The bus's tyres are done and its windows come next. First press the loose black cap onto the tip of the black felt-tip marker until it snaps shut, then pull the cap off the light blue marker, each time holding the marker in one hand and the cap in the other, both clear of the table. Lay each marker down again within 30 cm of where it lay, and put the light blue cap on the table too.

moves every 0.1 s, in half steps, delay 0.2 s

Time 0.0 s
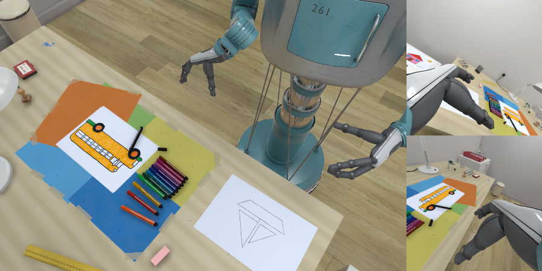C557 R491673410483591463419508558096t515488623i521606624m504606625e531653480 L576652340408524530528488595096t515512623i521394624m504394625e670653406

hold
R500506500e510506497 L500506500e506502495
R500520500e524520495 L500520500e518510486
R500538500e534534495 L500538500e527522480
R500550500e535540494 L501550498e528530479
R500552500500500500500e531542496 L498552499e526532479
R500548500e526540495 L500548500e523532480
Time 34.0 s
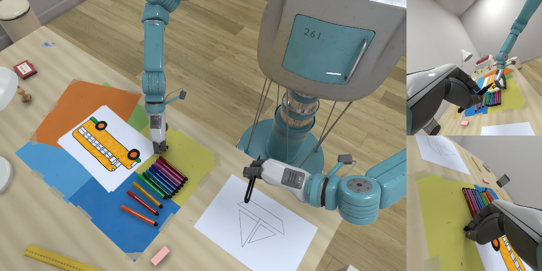C557 R461712378500600500494500400006t515536624i521557626m505557625e464628466 L527656325462584537586548481006t515464624i521443625m504443625e625629336

R544436488496476495500
R559432485496468492500
R570430480494464491500
R577432478494462491500
R581432476494462491500
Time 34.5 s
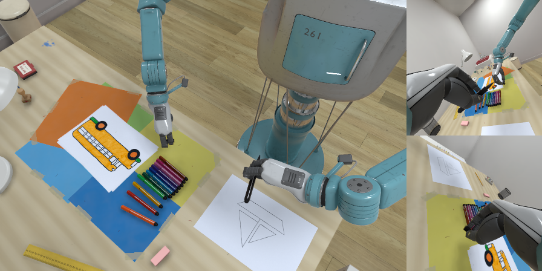C557 R471696376504600497513497401006t515536624i521557626m505557625e461620467 L527656325461584537586548481006t515464624i521443625m504443625e625629336

R582434474496462489500e495500476
R583436473496462489500
R582438471496462489500
R583440470498462489500
R582438467498462489500
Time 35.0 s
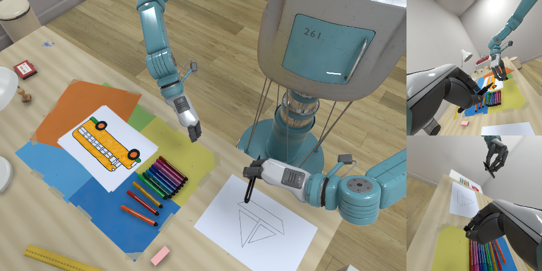C557 R493678369513599496545490411006t515536624i521557626m505557625e461622460 L527656325461584537586548480006t515464624i521443625m504443625e625629336

R582440467498462489500
R584442465501462488500
R583444463501462488500
R581444459501462488500
R577448455501464488500
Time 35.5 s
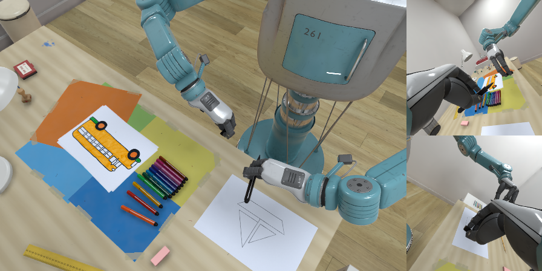C557 R515662361523597502572484432006t515536624i521557626m505557625e464629439 L527656325462584537586548480006t515464624i521443625m504443625e625629336

R572452451502468491500
R555464447502472494500
R537476445502480494500
R513492452501490496500
R494504461
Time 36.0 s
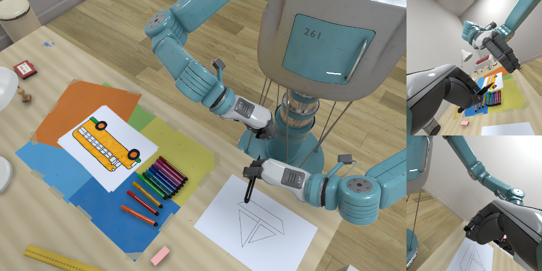C557 R533650349529595511587479456006t515536624i521557626m505557625e474630414 L527656325461584537586548480006t515464624i521443625m504443625e625629336

R490506477
R496502492
hold
hold
hold
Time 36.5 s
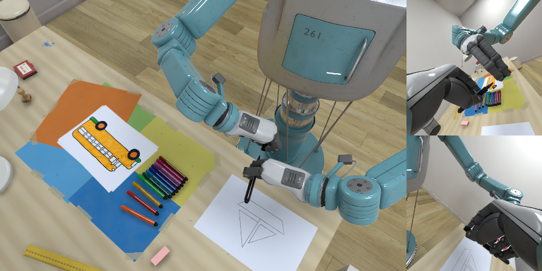C557 R533650342530595512588478458006t515536624i521557626m505557625e477629409 L527656325461584537586548481006t515464624i521443625m504443625e625629336

R494502495500496500500
R490504490497494500500
R490504487497494500500
R491502488
R492502487500496500500
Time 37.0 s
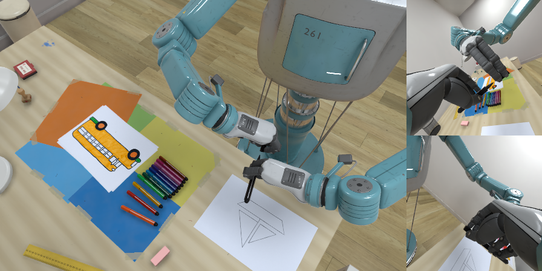C557 R532651341529595512589477461006t515536624i521557626m505557625e478629408 L527656325461584537586548481006t515464624i521443625m504443625e625629336

R495502486
R495504486
R494504488e500492493
R494504488
R494502488
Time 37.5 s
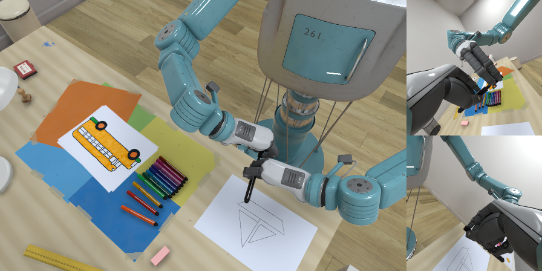C557 R530652338529595513590477463006t515536624i521557626m505557625e480628405 L527656325461584537586548481006t515464624i521443625m504443625e625629336

R497502490
R499502492
hold
hold
hold
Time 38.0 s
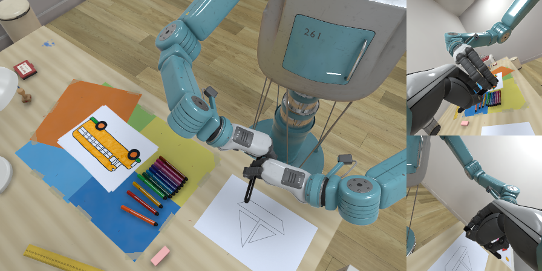C557 R529652335529595513590477463006t515536624i521557626m505557625e481627403 L527656325461584537586548480006t515464624i521443625m504443625e625629336

Rt501503499i500498499m500499499
Rt501500500i500499500m500499500
Rt500499500i500501500m500501500
Rt500499500i500502500m500502500
Rt500498500i500503500m500503500
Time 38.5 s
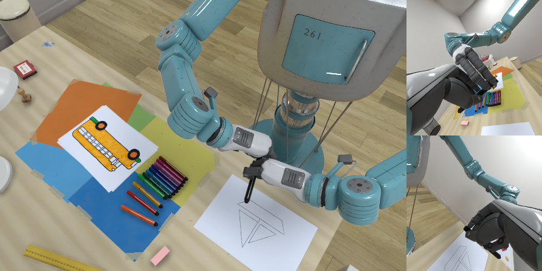C557 R529652335529595513590477463008t516534624i521558626m505557626e481627403 L527656325461584537586548481006t515464624i521443625m504443625e625629336

Rt500497500i500503500m500504500
Rt500493500i500508500m500508500
hold
hold
hold
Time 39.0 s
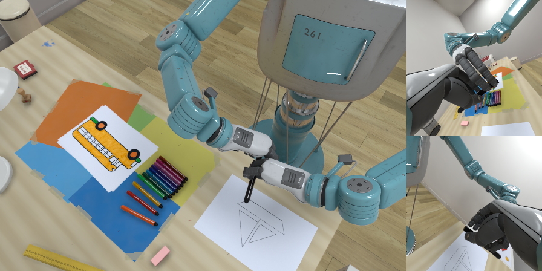C557 R529652335529595513590477463021t516529624i521565626m505565625e481627403 L527656325461584537586548481006t515464624i521443625m504443625e625629336

hold
hold
R499502502498502493500
R498502503492506481500
R494504505489508472500
R494504505487508468500
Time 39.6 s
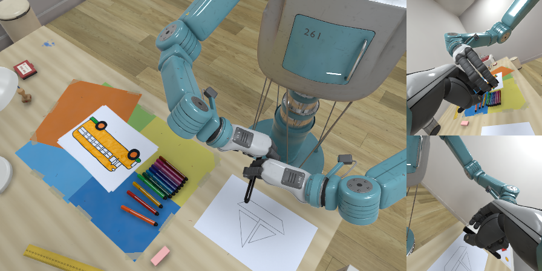C557 R529653335533594511589474462025t516527624i521567626m505567625e480629405 L527656325461584537586548481006t515464624i521443625m504443625e625629336

R495504504488508466500
R496504505490508467500
R496506505488508469500
R496506505487508468500
R496504505489508474500
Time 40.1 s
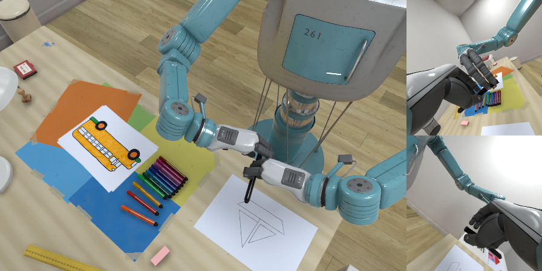C557 R529653336559581498574446460025t516527624i521567626m505567625e481639414 L527656325461584537586548481006t515464624i521443625m504443625e625629336

R499502502497504488500
hold
hold
R500502500500500500500
hold
